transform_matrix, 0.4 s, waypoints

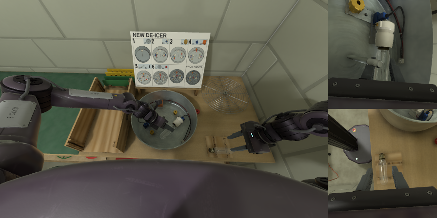R 274 -292 156, 0 38 -93, 100 0 0, 43. L 378 -23 43, -16 -69 -71, -54 -54 64, 31. Base. Camera 123 1 686, 51 2 -86, 3 -100 0
right matrix: -0.001 1.000 -0.002 0.274 0.927 0.001 0.375 -0.292 0.375 -0.001 -0.927 0.156; gripper: 0.043
left matrix: 0.826 -0.541 -0.156 0.378 -0.485 -0.542 -0.686 -0.023 0.287 0.643 -0.710 0.043; gripper: 0.031
base: 0.000 0.000 0.000

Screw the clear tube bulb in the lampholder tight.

right matrix: 0.000 1.000 -0.002 0.274 0.927 0.001 0.375 -0.292 0.375 -0.001 -0.927 0.155
left matrix: 0.710 -0.693 0.125 0.377 -0.603 -0.690 -0.399 -0.026 0.363 0.208 -0.908 0.043; gripper: 0.028
